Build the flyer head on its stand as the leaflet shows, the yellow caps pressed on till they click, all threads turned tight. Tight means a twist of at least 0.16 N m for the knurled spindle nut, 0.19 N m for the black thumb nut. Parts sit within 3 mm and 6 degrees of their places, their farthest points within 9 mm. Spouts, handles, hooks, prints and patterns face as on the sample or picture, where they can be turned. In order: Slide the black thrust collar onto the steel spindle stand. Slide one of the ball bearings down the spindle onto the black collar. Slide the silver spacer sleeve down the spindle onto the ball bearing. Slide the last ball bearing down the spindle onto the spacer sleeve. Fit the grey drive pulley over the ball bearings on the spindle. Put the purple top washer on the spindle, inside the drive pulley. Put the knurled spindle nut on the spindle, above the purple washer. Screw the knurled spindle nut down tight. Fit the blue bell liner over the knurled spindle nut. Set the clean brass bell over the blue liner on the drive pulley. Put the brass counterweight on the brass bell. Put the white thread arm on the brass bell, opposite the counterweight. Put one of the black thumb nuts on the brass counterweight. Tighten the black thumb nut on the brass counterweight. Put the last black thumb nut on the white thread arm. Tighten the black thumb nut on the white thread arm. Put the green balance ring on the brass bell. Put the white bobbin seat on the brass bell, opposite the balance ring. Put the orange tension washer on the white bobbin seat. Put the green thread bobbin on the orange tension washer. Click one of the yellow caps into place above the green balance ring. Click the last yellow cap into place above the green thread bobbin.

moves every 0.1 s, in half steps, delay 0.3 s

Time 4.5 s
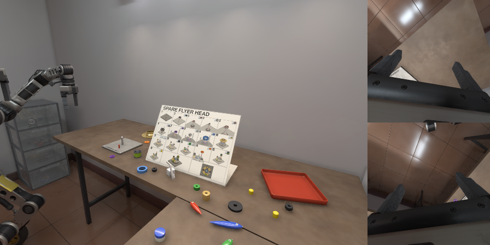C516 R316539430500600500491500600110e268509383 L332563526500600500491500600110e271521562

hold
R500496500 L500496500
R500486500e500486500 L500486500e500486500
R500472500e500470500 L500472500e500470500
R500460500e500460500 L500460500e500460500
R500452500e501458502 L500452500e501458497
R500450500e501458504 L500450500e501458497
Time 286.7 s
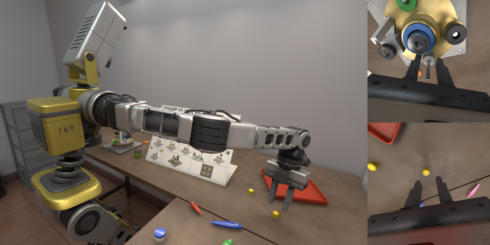C516 R574605370486598488564500423032e515539351 L419604516516598508457500590032e341539532

L511426502499496503500
L525428506497492505515
L546474512496488508500
L565528516493482511500
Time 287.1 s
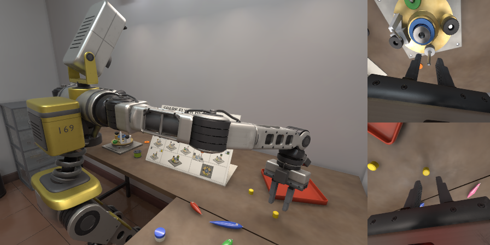C516 R574605370486598488564500423032e515539351 L419592517515599507456500590032e342535532

L573558517492478513500e596512516
Re500500500 L573562516494478513500
L564558514495482510500
L550558511494486506500
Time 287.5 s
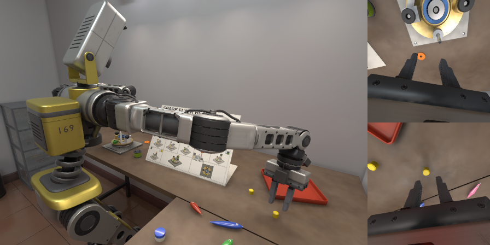C516 R574605370486598488564500423032e515539351 L432594520506600504445500584047e359534536

L530550507495492504500
L511532502
L503516501
L500506500
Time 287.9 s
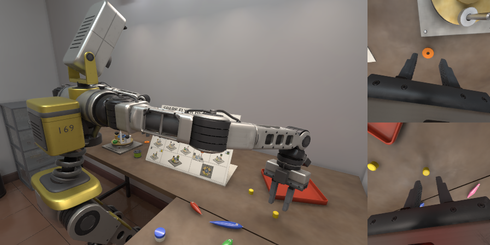C516 R574605370486598488564500423032e515539351 L443606522499600500437500577047e374539536

hold
hold
L498508501
L499518503
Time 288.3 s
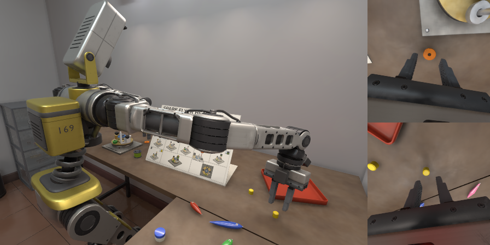C516 R574605370486598488564500423032e515539351 L443608522500600500437500577047e374540536

L499528503
L499532503
L500528500
L500520500
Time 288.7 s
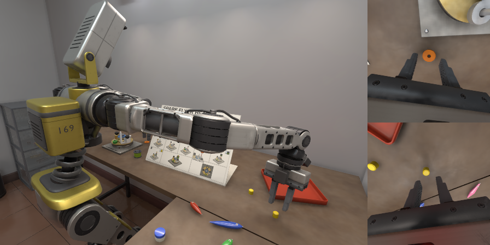C516 R574605370486598488564500423032e515539351 L443612522500600500437500577047e374542535

hold
L500502500
L500500500500498500460
L500500500500498500460
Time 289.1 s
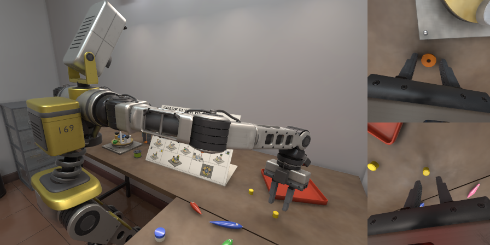C516 R574605370486598488564500423032e515539351 L443616522500600500437500578047e374544535

L500500500500500500460
L500500500500502500490
L500500500500500500490
L500500500500500500490
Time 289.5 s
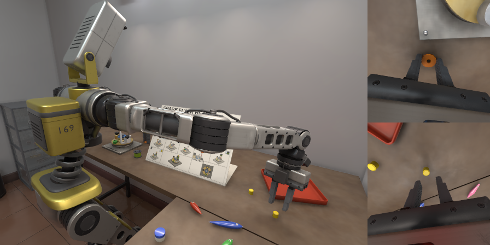C516 R574605370486598488564500423032e515539351 L443616522500600500436500577030e374544535

hold
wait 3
L500486500
L497470499
L484446495500498500500
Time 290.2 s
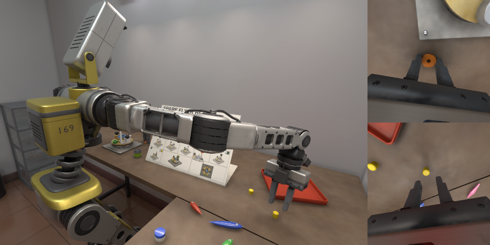C516 R574605370486598488564500423032e515539351 L443616522500600500437500577030e374544535

L468426492500496500500
L449420486500492500500
L432422481501490502500
L430428481501490502500
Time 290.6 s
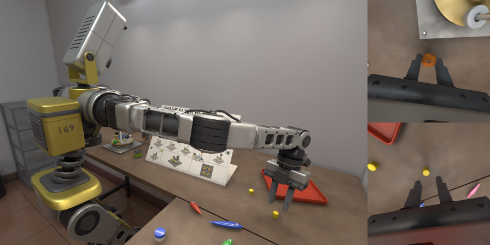C516 R574605370486598488564500423032e515539351 L440605521500600500436500576030e370539536

L437436483498492501500
L454454488498494501500
L472474493
L488488496
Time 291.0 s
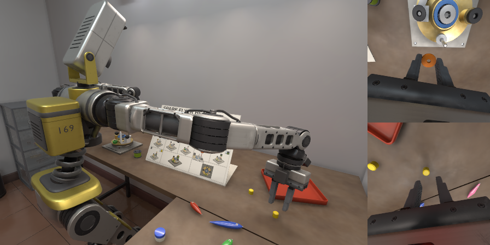C516 R574605370486598488564500423032e515539351 L425589517501600501430500572030e355532535

hold
hold
hold
L494506500
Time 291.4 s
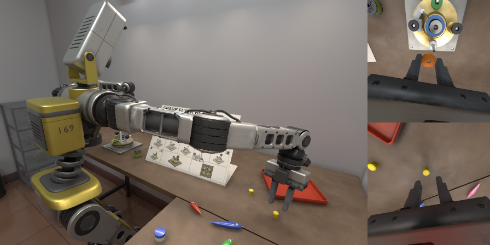C516 R574605370486598488564500423032e515539351 L422585516500600500429500571030e352531534

L489512499
L482520498
L480526498
L487524498
L496518499
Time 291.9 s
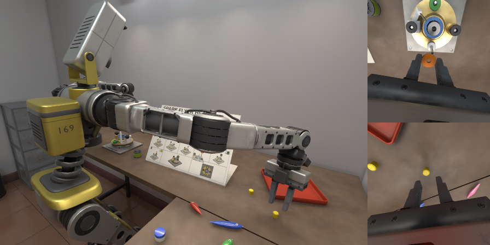C516 R574605370486598488564500423032e515539351 L419588516500600500429500571030e349532534

L500518500
L500518500
L500524500
L500530500
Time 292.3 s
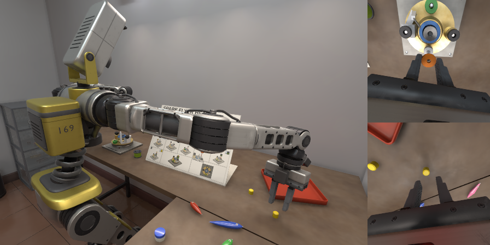C516 R574605370486598488564500423032e515539351 L418593516500600500429500571030e348534534

L500534500
L500534500
L500528500e503506501
L500518500e504500501
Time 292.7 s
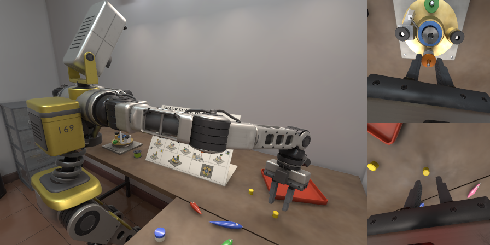C516 R574605370486598488564500423032e515539351 L418599516500600500429500571030e348537534

L500508500
hold
hold
L500500500
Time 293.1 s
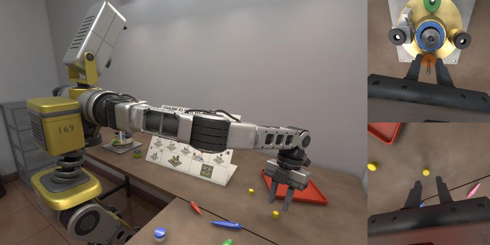C516 R574605370486598488564500423032e515539351 L418603516500600500429500571030e349538534

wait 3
L500500500500500500510
L500500500500500500507
hold
hold
L500496500
L500486500
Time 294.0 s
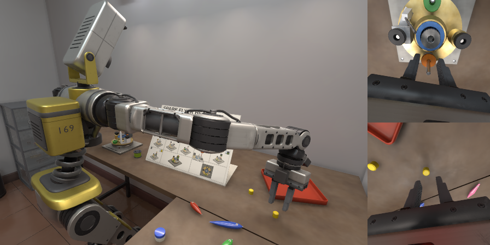C516 R574605370486598488564500423032e515539351 L418603516500600500429500571037e348538534

L500468500
L500444500
L506430492500498500500
L518432471500494500500
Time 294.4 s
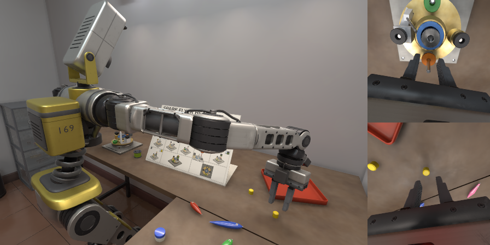C516 R574605370486598488564500423032e515539351 L418599516500600500429500571037e348536534

L530454445500490500519
L540492425500488500500e573482509
L545522415500486500500
L546530413500484500500
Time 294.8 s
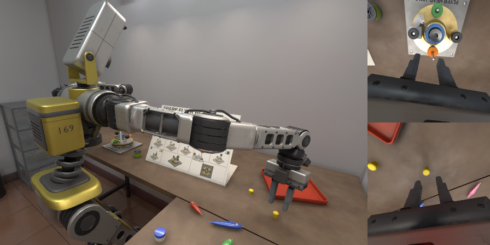C516 R574605370486598488564500423032e515539351 L421586510500600501426500568054e353531535

L548530412498484501500
L548532410498486501500
L545532415500486500500
L539536428499486498500
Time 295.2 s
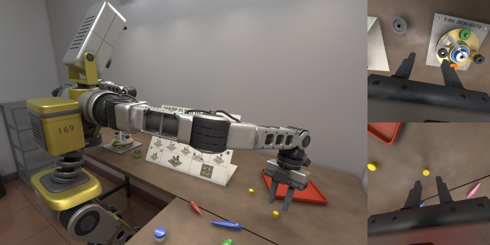C516 R574605370486598488564500423032e515539351 L431591491499600501419499559056e375531535

L528536446499490498500
L514532472
L506524492
L500512500
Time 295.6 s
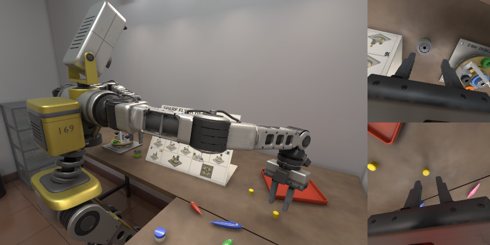C516 R574605370486598488564500423032e515539351 L440599475499600501414499551056e395536530

hold
hold
hold
L501510502
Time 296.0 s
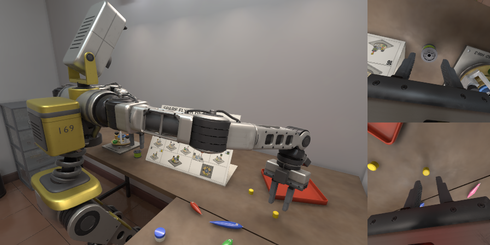C516 R574605370486598488564500423032e515539351 L440602474500600500414500551056e396538530

L501520502
L499532503
L499540503
L501534502
L500520500e502504499
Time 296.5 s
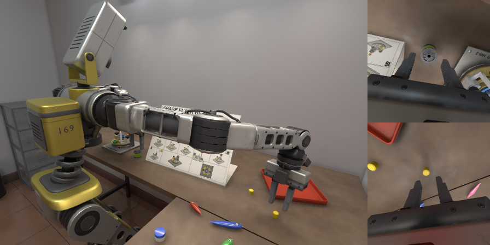C516 R574605370486598488564500423032e515539351 L440605474500600500414499551056e396540530

L500510500
hold
hold
L500500500500500500460
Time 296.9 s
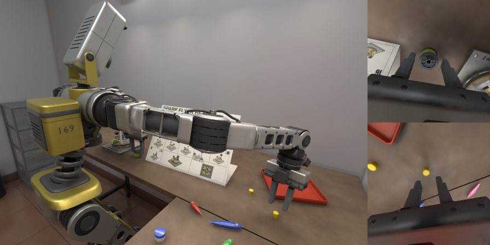C516 R574605370486598488564500423032e515539351 L440612474500600500414500551056e396542529

L500500500500500500460
L500500500500500500460
L500500500500500500490
L500500500500500500490
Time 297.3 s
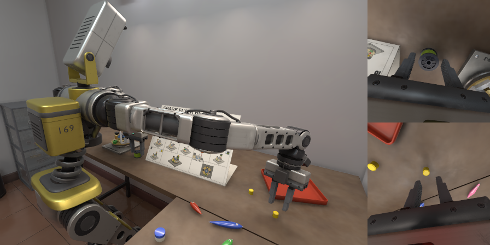C516 R574605370486598488564500423032e515539351 L440612474500600500414500551039e396542529

L500500500500500500490
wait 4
L500488500
L498474501
L496452508500498500500
L493434517
L486428539500498500500
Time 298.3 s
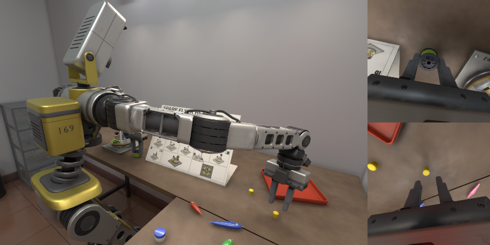C516 R574605370486598488564500423032e515539351 L440610474500600500414500551039e396541530

L477432558500496500500
L471444575500494500500
L465458584501494502500
L464466588501494502500
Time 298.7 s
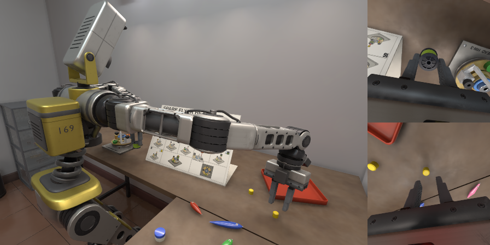C516 R574605370486598488564500423032e515539351 L438596480500600500413500550039e386532533

L466466587500494500500
L467470579500494500500
L472474568501494502500
L481480549e463488496
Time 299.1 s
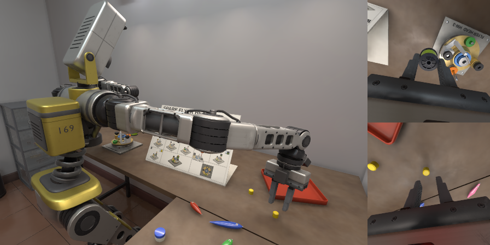C516 R574605370486598488564500423032e515539351 L430587499500600500411500546039e366530536

L489488529500498500500
L496496514
hold
L500500500
